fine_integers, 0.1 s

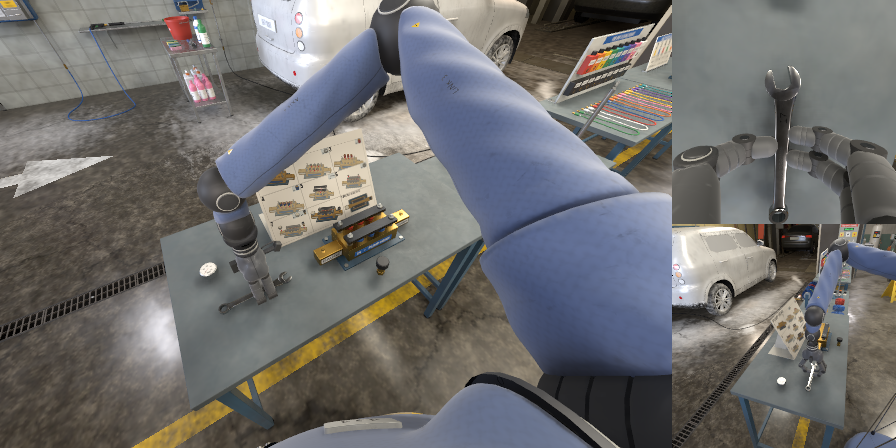R 555 84 21, -7 -1 -100, -96 -27 7, 10, tips 0 -19 159, 15 14 161, -15 14 161. Base. Head -15 46. Camera 135 -23 696, 67 -18 -72, -26 -97 0
55528,8359,2101,24625,-18582,-756,1029,0,-1902,15883,1517,1392,16082,-1517,1362,16087,0,0,0,-2608,8054

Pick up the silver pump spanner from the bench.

55535,8391,3504,24533,-18514,-848,0,0,-1002,15383,1517,592,15682,-1517,562,15687,-4,-1,-2,-2612,8048
